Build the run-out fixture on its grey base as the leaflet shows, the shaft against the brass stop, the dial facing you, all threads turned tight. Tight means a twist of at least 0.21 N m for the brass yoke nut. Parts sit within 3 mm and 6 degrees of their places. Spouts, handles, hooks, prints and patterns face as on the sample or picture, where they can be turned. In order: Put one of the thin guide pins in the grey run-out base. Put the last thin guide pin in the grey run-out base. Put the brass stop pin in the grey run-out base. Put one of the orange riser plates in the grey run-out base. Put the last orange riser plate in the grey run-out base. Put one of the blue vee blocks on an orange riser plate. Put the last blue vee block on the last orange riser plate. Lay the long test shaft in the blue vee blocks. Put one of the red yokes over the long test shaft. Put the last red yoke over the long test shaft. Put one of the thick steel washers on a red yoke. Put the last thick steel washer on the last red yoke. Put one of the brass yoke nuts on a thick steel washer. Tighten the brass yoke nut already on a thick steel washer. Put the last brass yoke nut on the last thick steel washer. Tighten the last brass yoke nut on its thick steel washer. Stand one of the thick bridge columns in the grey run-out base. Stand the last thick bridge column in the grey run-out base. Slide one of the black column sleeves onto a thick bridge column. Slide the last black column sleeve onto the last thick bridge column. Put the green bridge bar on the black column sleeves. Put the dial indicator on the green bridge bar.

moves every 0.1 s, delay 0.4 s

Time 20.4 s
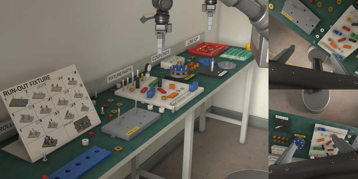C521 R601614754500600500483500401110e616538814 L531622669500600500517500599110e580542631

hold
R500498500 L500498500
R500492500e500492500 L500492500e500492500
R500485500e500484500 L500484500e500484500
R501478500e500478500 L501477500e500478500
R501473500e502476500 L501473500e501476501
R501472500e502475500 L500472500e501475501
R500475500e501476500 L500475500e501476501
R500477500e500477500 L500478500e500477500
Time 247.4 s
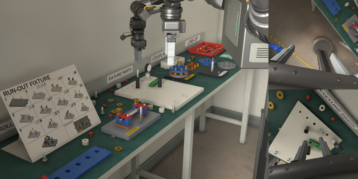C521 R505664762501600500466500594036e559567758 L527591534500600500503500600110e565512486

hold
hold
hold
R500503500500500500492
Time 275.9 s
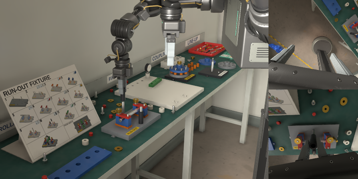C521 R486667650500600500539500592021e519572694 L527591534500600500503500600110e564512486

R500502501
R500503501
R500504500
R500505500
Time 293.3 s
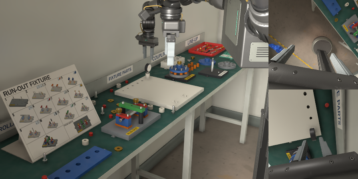C521 R521668791500600500417500556036e569569764 L527591534500600500503500600110e564512486

R500513499500500500500
R501518499
R500523499
R501526500
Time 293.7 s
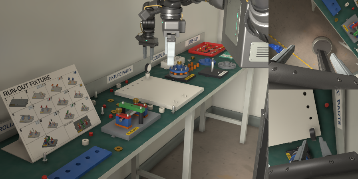C521 R521669791500600500418500557033e569570764 L527591534500600500503500600110e564512486

R500526500
R500522500
R500515500
R500509500
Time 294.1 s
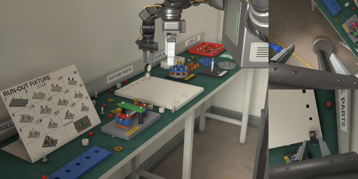C521 R521678790500600500418500557033e566575762 L527591534500600500503500600110e564512486

R500504500
hold
hold
R500500500500500500480
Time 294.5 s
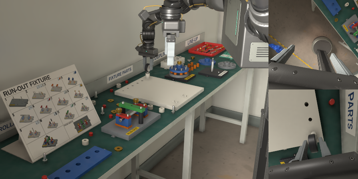C521 R521685790500600500418500557033e564580760 L527591534500600500503500600110e564512486

hold
hold
hold
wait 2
R502500499500500500494
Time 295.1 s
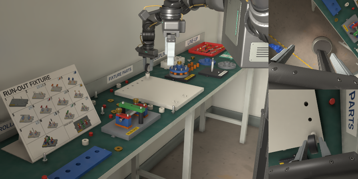C521 R521686790500600500418500557024e564581760 L527591534500600500503500600110e564512486

hold
hold
R502493499
R502485499
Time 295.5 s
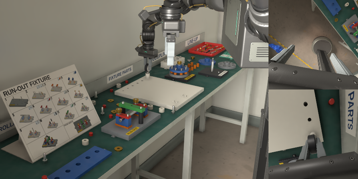C521 R521686791500600500418500557018e564581760 L527591534500600500503500600110e564512486

R501469498
R501458495
R498458480
R495465462
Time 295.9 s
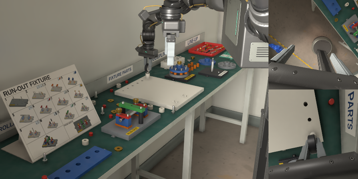C521 R521684791500600500418499557018e565579761 L526591535500600500503500600110e564512486

R492476449
R490484444
R490491442e493491497
R490493441
